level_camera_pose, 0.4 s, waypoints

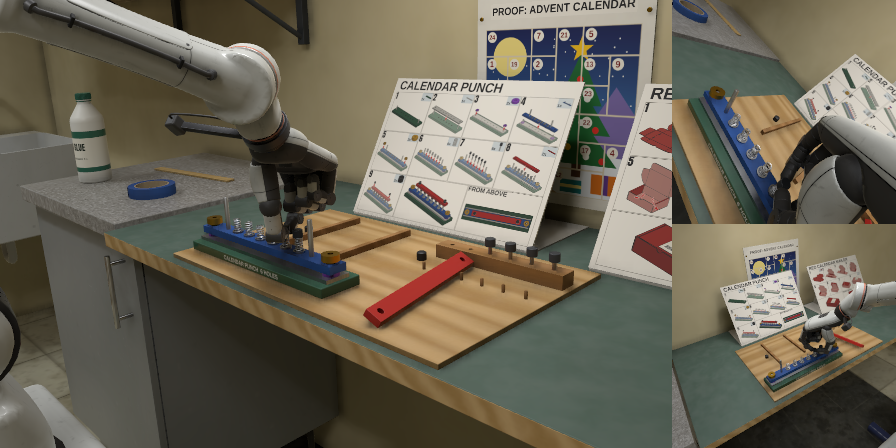R -89 302 978, 2 100 7, 33 -7 94, 2, tips 25 50 154, 26 81 157, 9 64 89, -15 60 80, -31 59 72. Base. Camera 1229, -1 28 96, 100 5 0
R478576495502600507533493594002t500500500i500500500m500500500r500500500l500500500 B500500500

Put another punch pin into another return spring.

R478576495503600506532493594003t500499500i500501500l501500501
